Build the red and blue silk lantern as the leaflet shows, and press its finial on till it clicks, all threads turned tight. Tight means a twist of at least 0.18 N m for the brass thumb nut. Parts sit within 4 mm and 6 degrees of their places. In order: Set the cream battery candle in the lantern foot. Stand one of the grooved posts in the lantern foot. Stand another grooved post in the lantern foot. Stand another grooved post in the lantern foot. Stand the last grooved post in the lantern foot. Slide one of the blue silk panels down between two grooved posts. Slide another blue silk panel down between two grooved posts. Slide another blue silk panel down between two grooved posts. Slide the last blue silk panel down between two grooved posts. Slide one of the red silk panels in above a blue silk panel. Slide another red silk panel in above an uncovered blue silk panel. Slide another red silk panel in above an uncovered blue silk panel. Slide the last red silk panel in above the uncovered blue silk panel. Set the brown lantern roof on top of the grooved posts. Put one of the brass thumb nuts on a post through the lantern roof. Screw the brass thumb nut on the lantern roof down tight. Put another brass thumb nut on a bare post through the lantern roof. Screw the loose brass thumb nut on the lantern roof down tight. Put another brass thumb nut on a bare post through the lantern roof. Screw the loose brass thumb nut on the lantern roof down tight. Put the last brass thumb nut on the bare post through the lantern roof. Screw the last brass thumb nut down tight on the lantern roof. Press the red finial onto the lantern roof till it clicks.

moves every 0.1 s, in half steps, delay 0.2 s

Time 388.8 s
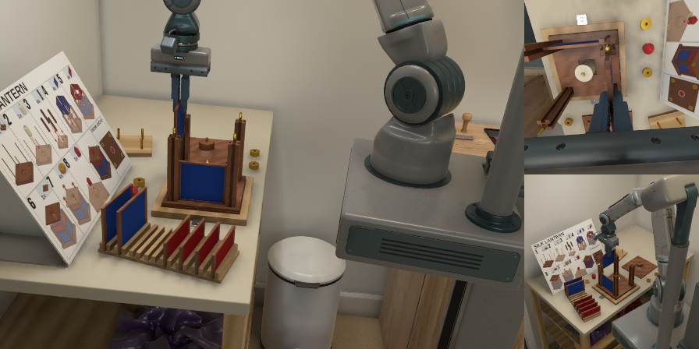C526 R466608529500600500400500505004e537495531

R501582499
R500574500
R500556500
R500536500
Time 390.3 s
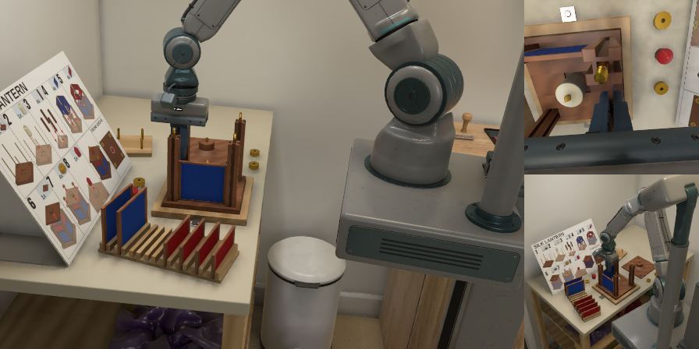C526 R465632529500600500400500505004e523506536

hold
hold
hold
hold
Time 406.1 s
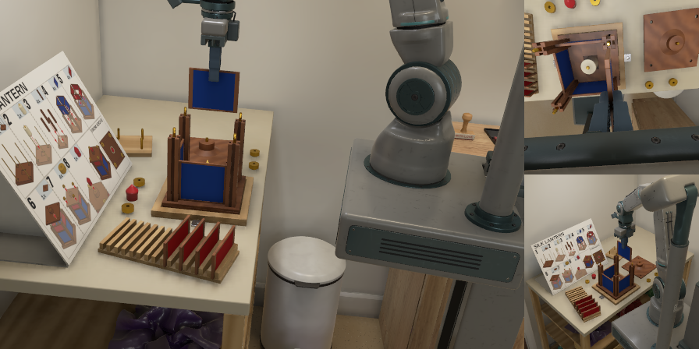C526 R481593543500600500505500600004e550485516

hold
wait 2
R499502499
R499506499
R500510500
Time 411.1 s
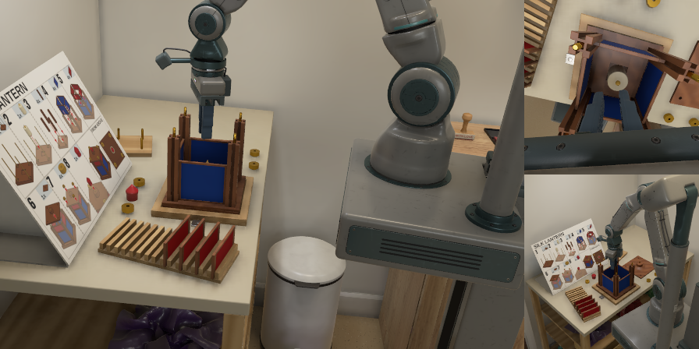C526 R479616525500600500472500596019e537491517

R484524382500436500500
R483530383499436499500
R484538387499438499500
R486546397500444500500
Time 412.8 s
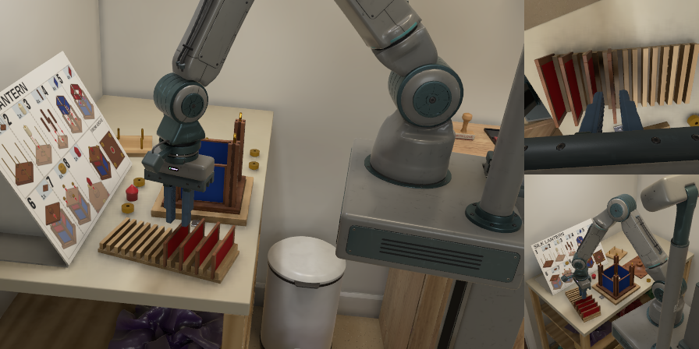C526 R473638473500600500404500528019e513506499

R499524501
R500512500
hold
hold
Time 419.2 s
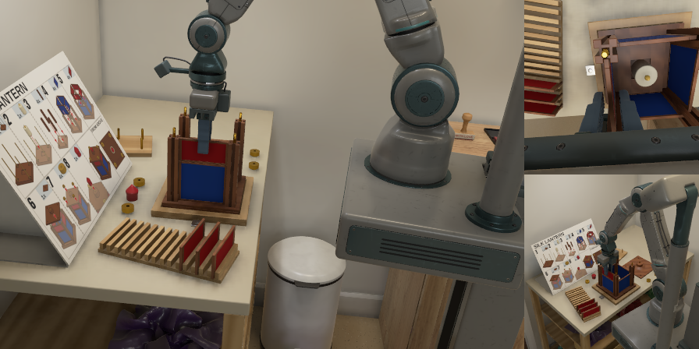C526 R480619513500600499506501600019e534491511

R501450490500490500500
R499442477501480501500
R500468453501458501500
R499506431500438500500
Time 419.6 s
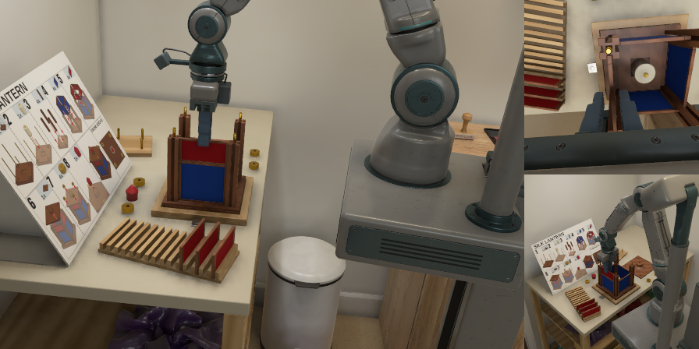C526 R480613512500600499503501600019e539489510

R498532419501428499500
R498542419500428500500
R501546419500428500500
R500548421500428500500
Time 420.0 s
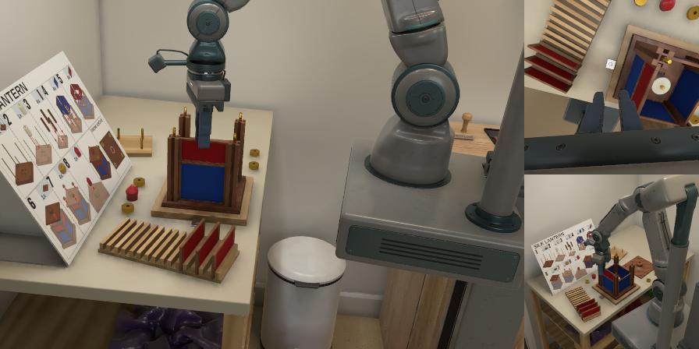C526 R480612499500600500463500593019e539488507

R498552419500428500500
R498556422500430500500
R499558436500442500500
R499556450500456500500
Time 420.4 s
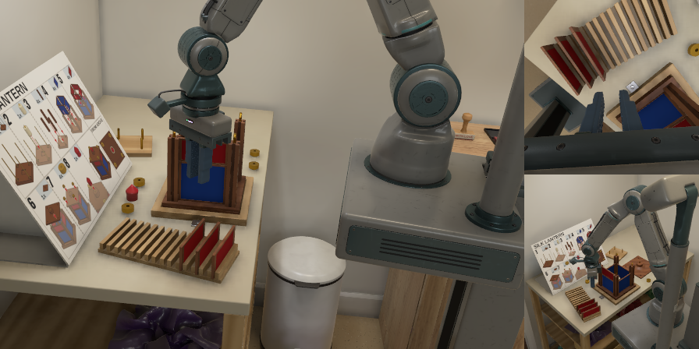C526 R480622482500600500421500561019e529494503

R500546470500472500500
R499532486500486500500
R501516496
R500506500
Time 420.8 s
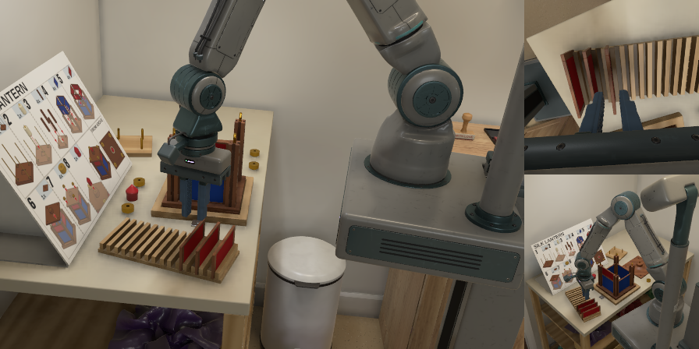C526 R480634471500600500405500530019e519501498

hold
hold
R500510500
R500522500
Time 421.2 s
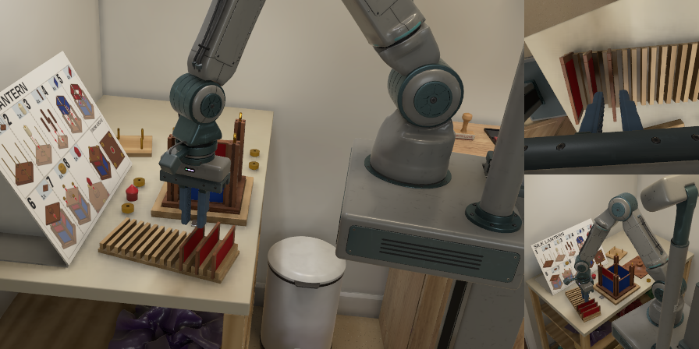C526 R480636471500600500404500529019e517502497

R500534500
R500540500
R500536500
R500524500
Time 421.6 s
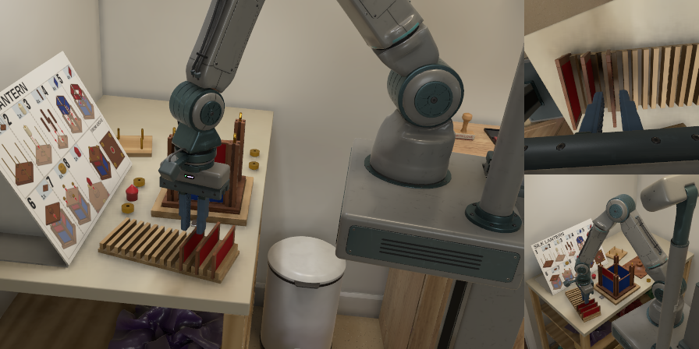C526 R480640470500600500404500529019e514505496

R501512501
hold
R500500500
R500500500500498500481
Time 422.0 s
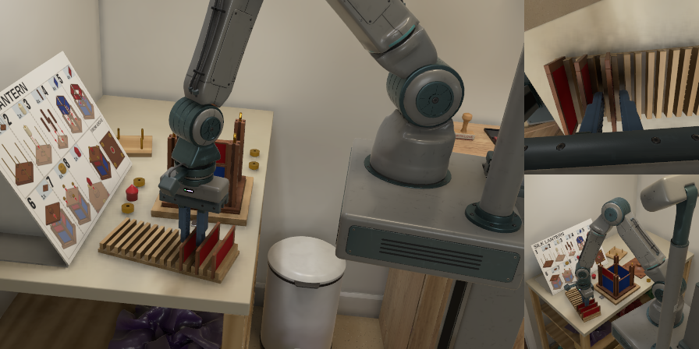C526 R480646471500600500404500529019e511508494

hold
hold
hold
hold
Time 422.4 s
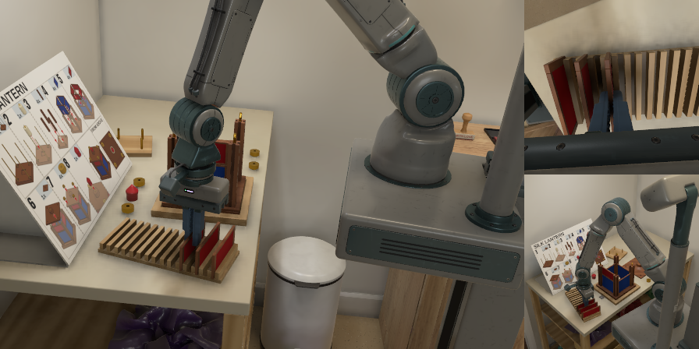C526 R480646471500600500404500528004e511508494

hold
R500482500
R500460500
R502434507
R505414518
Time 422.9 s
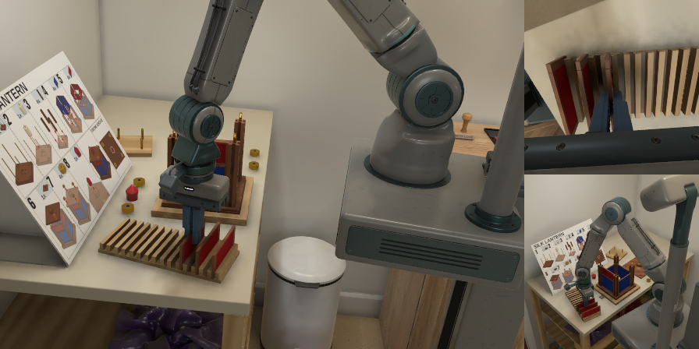C526 R480644470500600500404500528004e512508494

R510400539500496500500
R518396557500492500500
R521398571499492499500
R523402578499490499500
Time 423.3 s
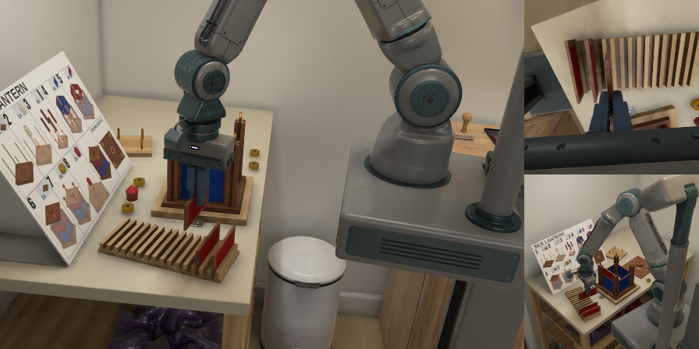C526 R481625476500600500403500526004e524497502

R525410585500490500500
R528416591500490500500
R529428598501488499500
R530444606501486499500
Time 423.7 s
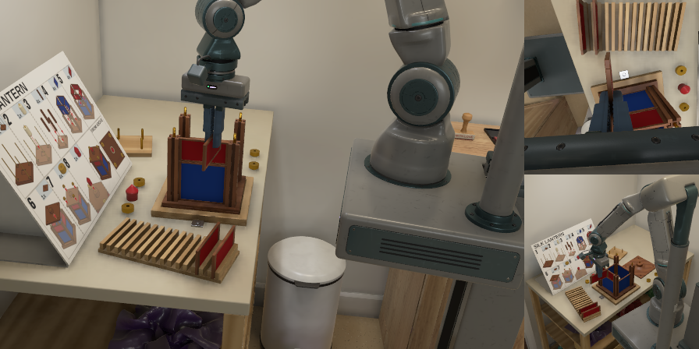C526 R486605494499600499402499519004e546486510

R533466615501486499500
R533488615500486500500
R526524590500488500500
R515552557500492500500
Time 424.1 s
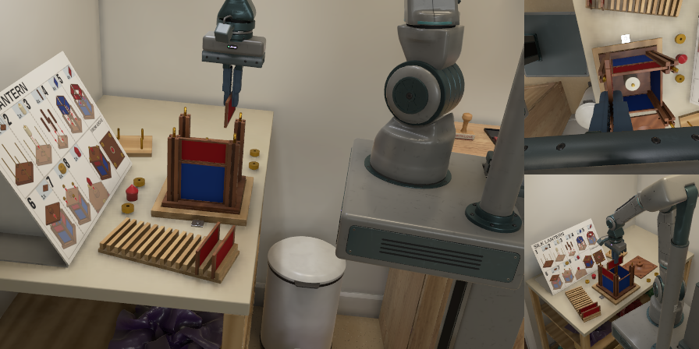C526 R493594517500600499400500510004e561482509

R507556528501496499500
R503540508
R501520499
hold
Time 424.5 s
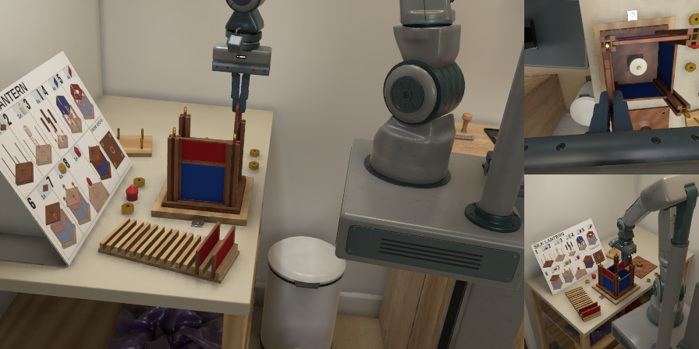C526 R496603528500600499400500505004e558483515

hold
R500500500
hold
R500502500
R499506501
R497510500
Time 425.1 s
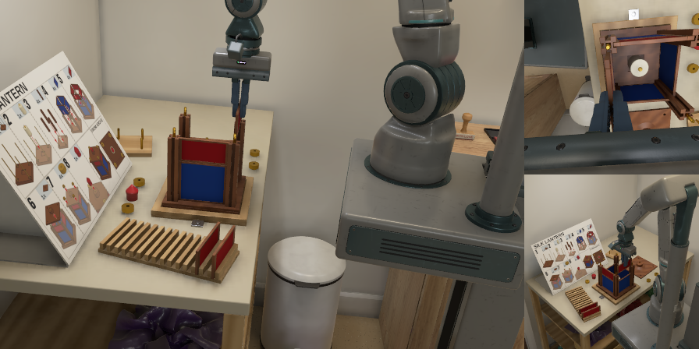C526 R496605527500600500400500505004e556484516

R499510499
R500510500
R501512501
R500512500
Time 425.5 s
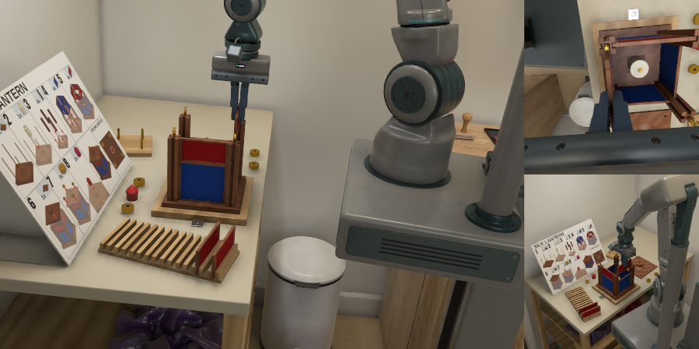C526 R495607527500600500400500505004e555484517

R500508500
hold
hold
R500502500
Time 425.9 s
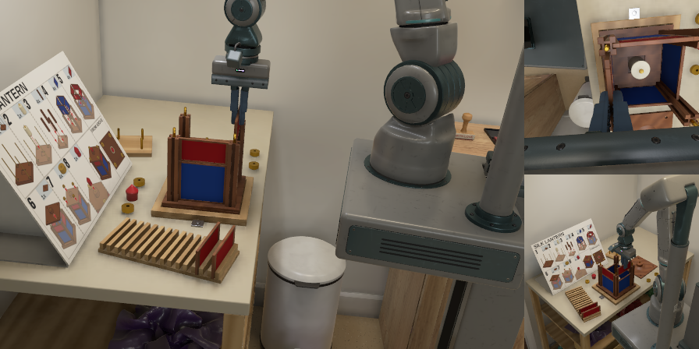C526 R495609527500600499400500505004e553485518

R499512499
R500522500
R500536500
R500542500
R500538500
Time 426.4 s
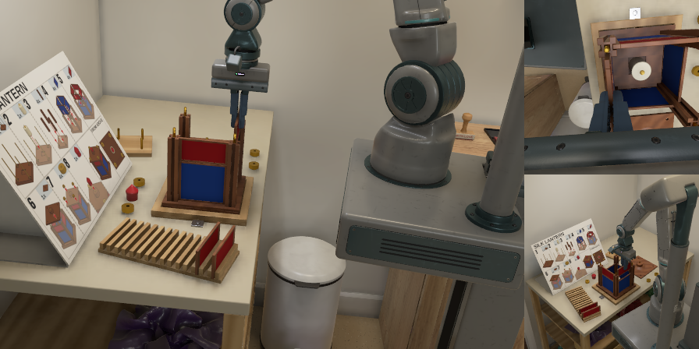C526 R495612527500600500400500505004e551486519

R500526500
R500512500
R500504500
hold
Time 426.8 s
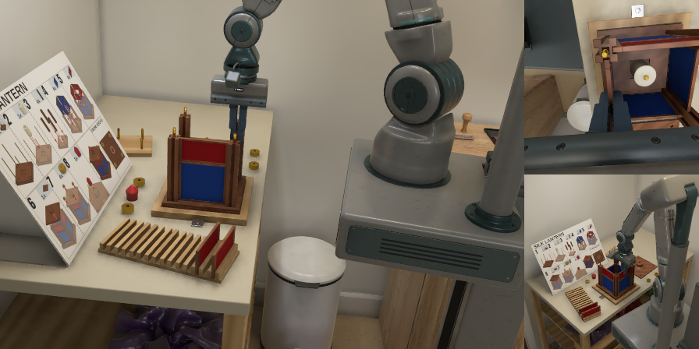C526 R495619527500600499400500505004e546488523

hold
R500500500500500500500
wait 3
R500500500500500500515
hold
hold
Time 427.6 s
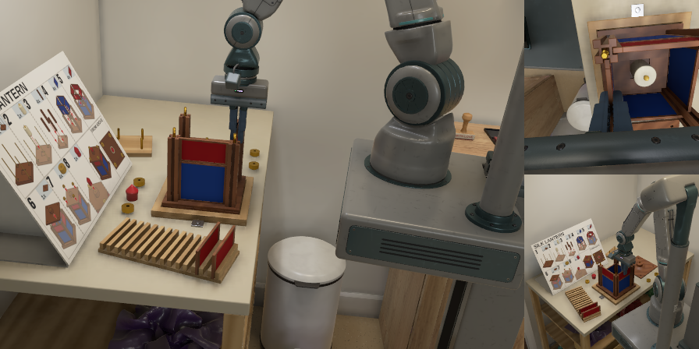C526 R495619527500600500400500505004e546488523

hold
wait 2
R500484500
R501464499
R498438490499502501500
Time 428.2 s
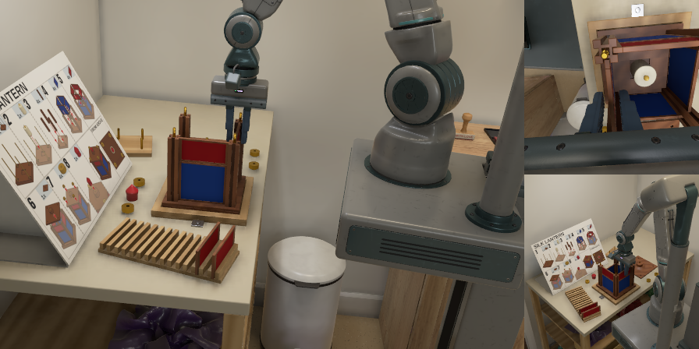C526 R495619527500600500400500505019e546488523

R496426472
R490446434500508500500
R485482396500512500500
R480518381499514499500
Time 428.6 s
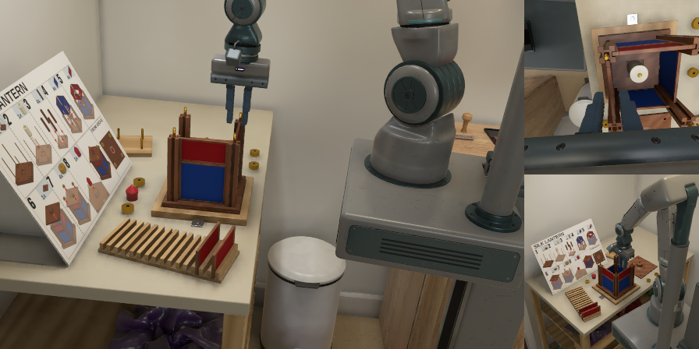C526 R495606523499600500400499506019e554484517

R480540381499514499500
R481554385500514500500
R481562388500514500500
R483568392500512500500
